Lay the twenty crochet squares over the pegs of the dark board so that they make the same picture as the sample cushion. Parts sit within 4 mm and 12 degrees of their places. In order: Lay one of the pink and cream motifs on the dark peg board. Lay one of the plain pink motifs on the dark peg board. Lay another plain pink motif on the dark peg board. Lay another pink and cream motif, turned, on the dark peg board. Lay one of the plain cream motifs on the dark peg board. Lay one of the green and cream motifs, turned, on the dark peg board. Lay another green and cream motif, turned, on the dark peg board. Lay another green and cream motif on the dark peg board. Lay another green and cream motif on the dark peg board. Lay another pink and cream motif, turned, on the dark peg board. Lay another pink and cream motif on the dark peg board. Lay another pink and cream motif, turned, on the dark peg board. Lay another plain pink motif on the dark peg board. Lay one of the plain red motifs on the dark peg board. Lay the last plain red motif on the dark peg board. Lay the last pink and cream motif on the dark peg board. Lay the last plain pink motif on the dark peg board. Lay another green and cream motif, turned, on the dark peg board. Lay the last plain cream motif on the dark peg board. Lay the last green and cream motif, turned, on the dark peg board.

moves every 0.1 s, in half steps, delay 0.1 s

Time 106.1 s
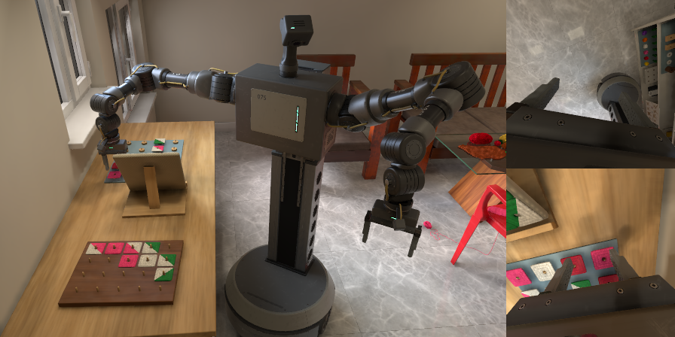C533 R355728616500600499400500493068e387641664 L592690451500600500412500547110e630590490

R533500633e565470594
R536500630e569450584
R537498628500498500500e567440569
R538498629e568444564
R538498629e574460562
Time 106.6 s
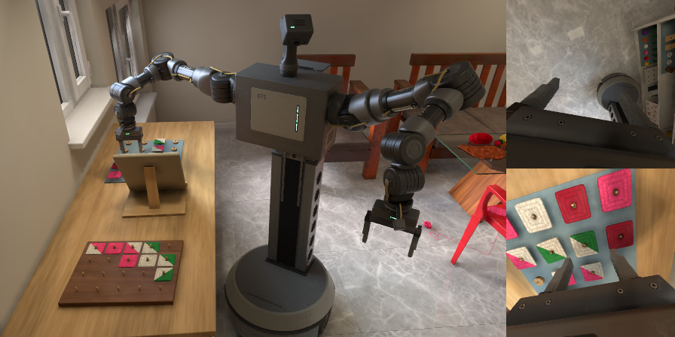C533 R363728649500600500400500493068e403634687 L592690451500600500412500547110e630590490

R540498628e576472558
R541504630e574480551
R542506627e570484544
R542514625501498502500e563494536
R539520612e550500528
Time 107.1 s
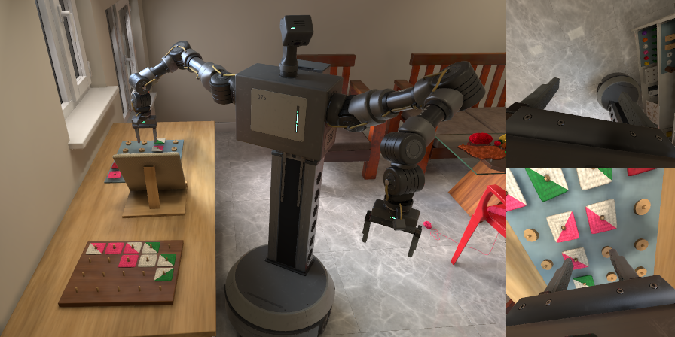C533 R372728681500600499400500492068e421627700 L592690451500600500412500547110e630590490

R533526595e536510520
R526526571
R516524549
R508514524502500499500
hold
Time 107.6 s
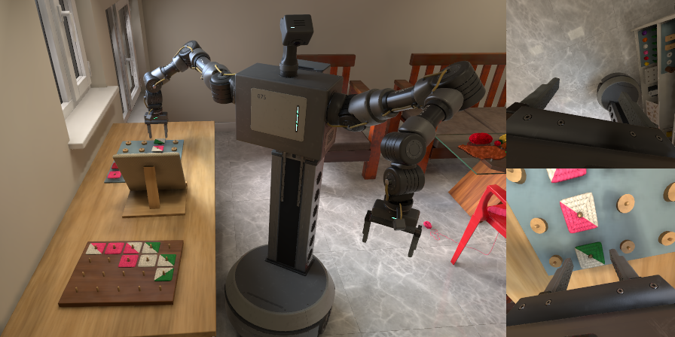C533 R380734703500600500400500491068e431628706 L592690451500600500412500547110e630590490

R500500500
hold
hold
R500512500
R500522500500502500500
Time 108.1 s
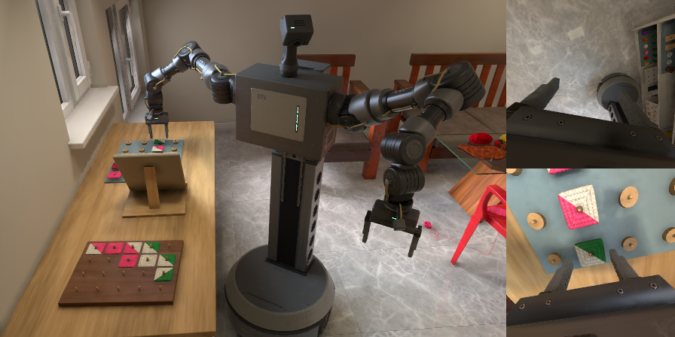C533 R380735704500600500400500491068e430629706 L592690451500600500412500547110e630590490

R499526498
R500522500
R500514500
R502508499500500500472
hold
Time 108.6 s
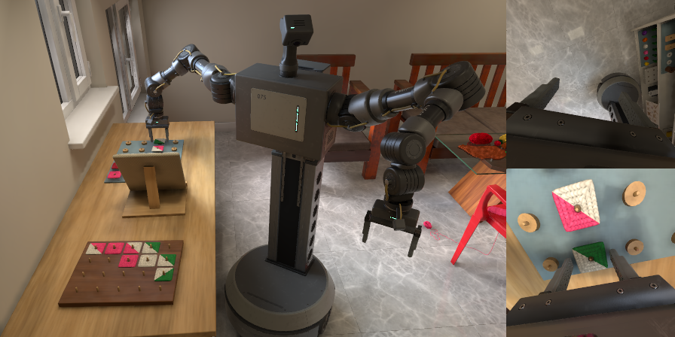C533 R380740704500600500400500492068e429632705 L592690451500600500412500547110e630590490

hold
hold
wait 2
R500498500
R500486500
R499472498
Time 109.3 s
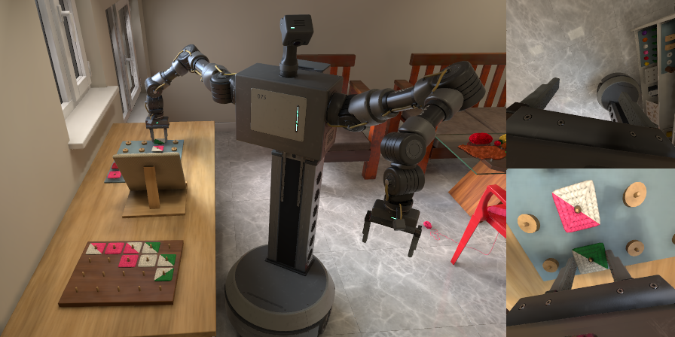C533 R380740704500600500400500492055e429632705 L592690451500600500412500547110e630590490

R497462488
R492458472
R483460447
R475466426
R465476402e461500479
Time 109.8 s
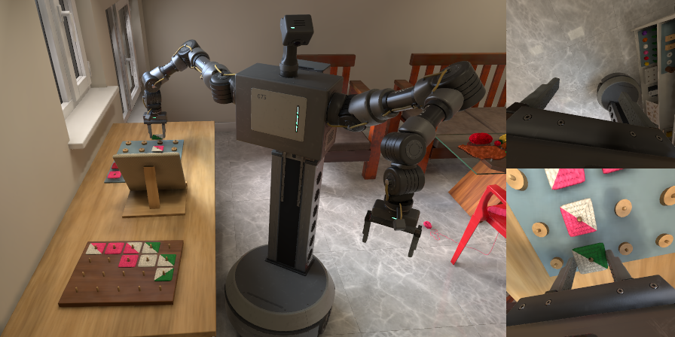C533 R378731699500600500400500492055e429626705 L592690451500600500412500547110e630590490

R461484385e451510474
R461492376
R459498374498502501500
R461502373
R461500373e427524444
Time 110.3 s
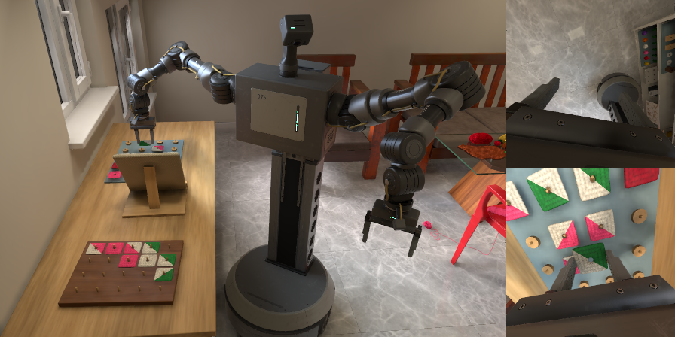C533 R370727671500600500400500492055e416628697 L592690451500600500412500547110e630590490

R463500372e426526438
R463500372e425528424
R464500374e427524416
R465500371e430528410
R466498373500502500500e434526409
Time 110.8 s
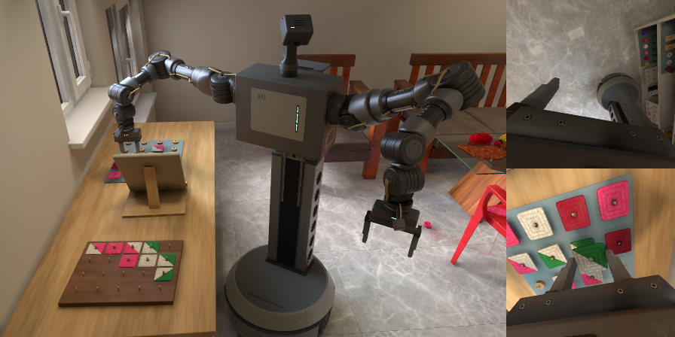C533 R361728639500600500400500493055e397634680 L592691451500600500412500547110e630590490

R467500372
R470502373
R471500370
R472500371
R473498370
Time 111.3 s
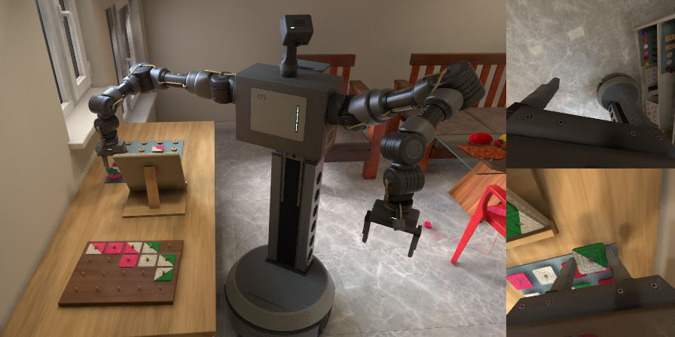C533 R353728606500600500400500494055e383640655 L592690451500600500412500547110e630590490

R476500371
R480500369e475496369
R483502367e484480361
R485496366498502501500e496466361
R492498370500502500500e507468356
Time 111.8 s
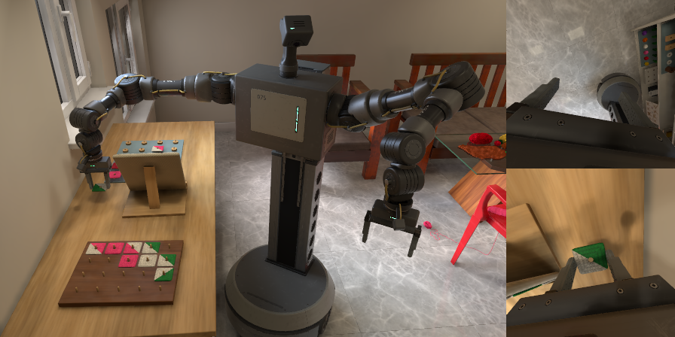C533 R347728573500600500400500494055e376641623 L591690451500600500412500547110e630590490

R498498369
R510498372
R522500373
R540500376
R556502382
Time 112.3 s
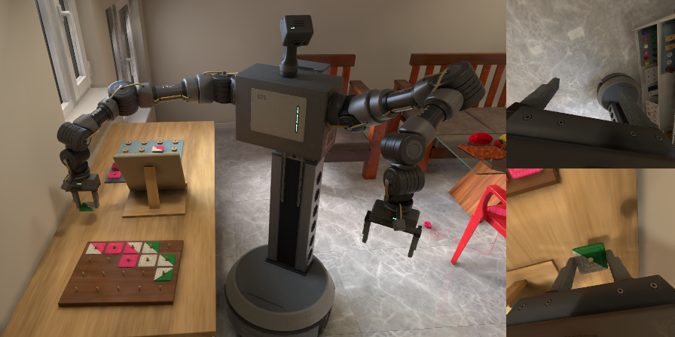C533 R349727541501600500400501495055e382639587 L592690451500600500412500547110e630590490

R574500395
R589500405
R602500418498502501500e527488460
R610500431e521482470
R619498445e516482476
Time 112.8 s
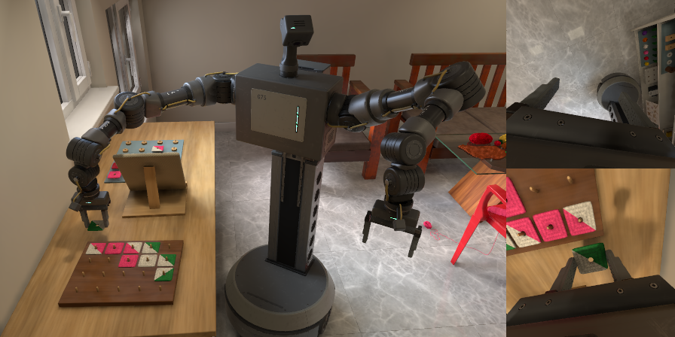C533 R368728515500600500400500495055e393640567 L592690451500600500412500547110e630590490

R625498455e517484475
R627498466e517488475 Le501502502
R630500473e521486473
R631508484e524494471 Le502506503
R628506486e525494468
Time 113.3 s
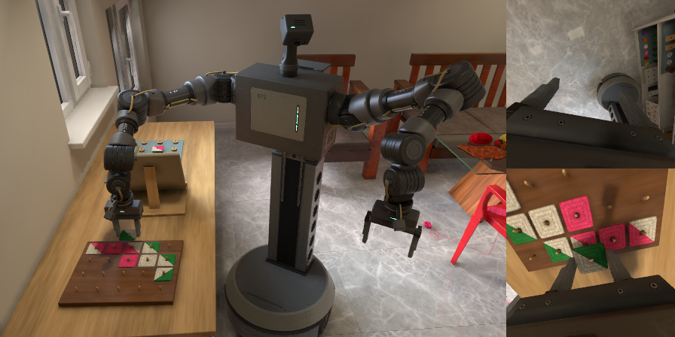C533 R399728504499600500400499496055e397636561 L592691451500600500412500547110e630590490

R619518494
R598514495
R574520501
R548518501
R524510501
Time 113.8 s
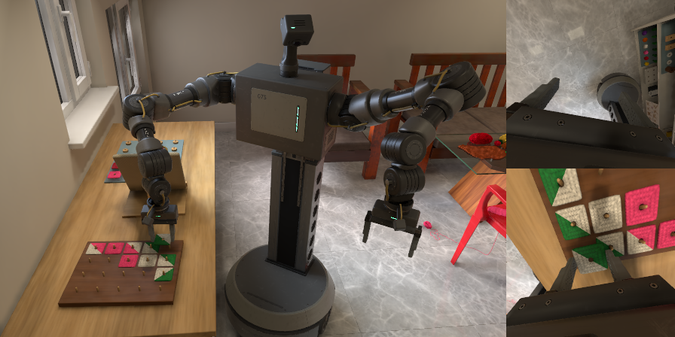C533 R427731503499600500400499496055e404638554 L592690451500600500412500547110e630590490

hold
hold
hold
R499506498
R501512497502502499500
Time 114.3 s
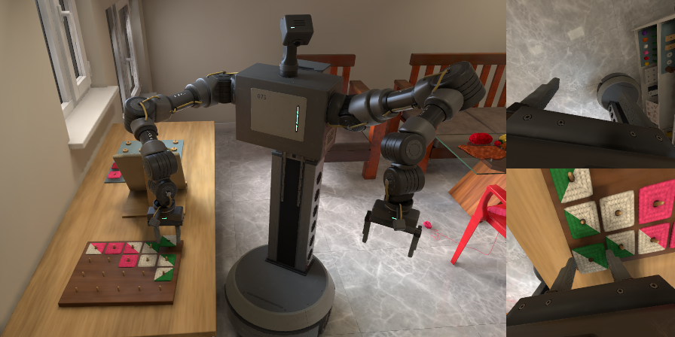C533 R430732503500600500400500496055e405639553 L592690451500600500412500547110e630590490

R501518497
R499520498
R500518500
R500516500
R498512501
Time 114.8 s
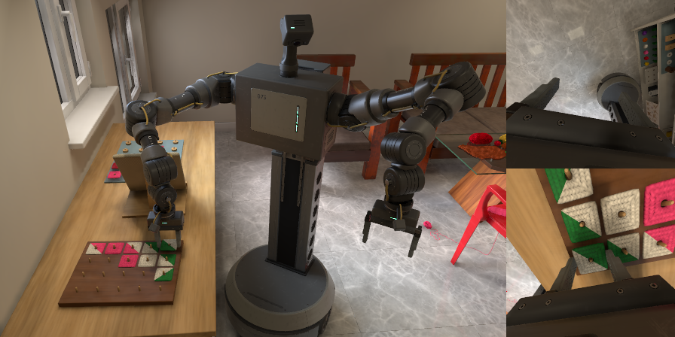C533 R430737502500600500400500496055e406642552 L592690451500600500412500547110e630590490

R498508501500500500510
R501504502500500500509
hold
hold
R500496500500500500504
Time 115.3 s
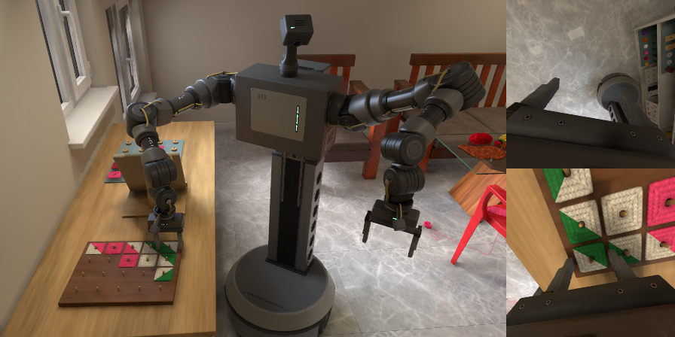C533 R430738502500600500400500496064e406643552 L592690451500600500412500547110e630590490

R500486500
R500474500
R500470500
R500472500
R500466500e494470501
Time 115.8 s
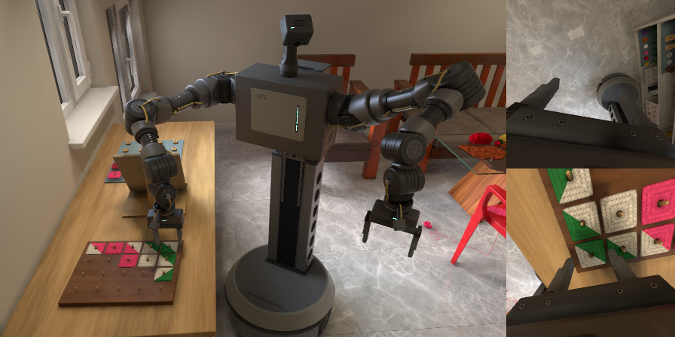C533 R430734502500600500400500496064e405641552 L592690451500600500412500547110e630590490

R498460501e497456502
R498462501e498458504
R500470500
R501488502500500500500
hold
